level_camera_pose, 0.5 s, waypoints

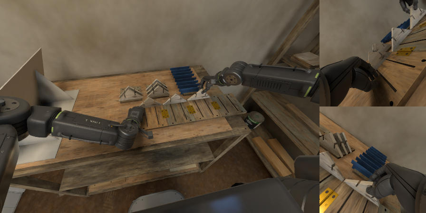R 226 441 478, -18 98 -2, -21 -2 98, 6, tips 13 29 104, 20 48 105, 5 48 105, -8 35 48, -18 35 43. L -88 489 346, 3 90 43, -7 43 -90, 6, tips 13 -30 104, 20 -49 105, 6 -49 105, -8 -34 55, -18 -33 50. Base. Head -11 50. Camera 526, 0 77 64, 100 0 0
R556610370482598498479498598006t500500500i500500500m500500500r500500500l500500500 L478622336503590543493543410006t500500500i500500500m500500500r500500500l500500500 B500500500 E500500

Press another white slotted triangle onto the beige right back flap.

R557612370482598498479498598000t501513496i499493497m500495497r499501499 L478623336503591542493542410026t503520503l500501500
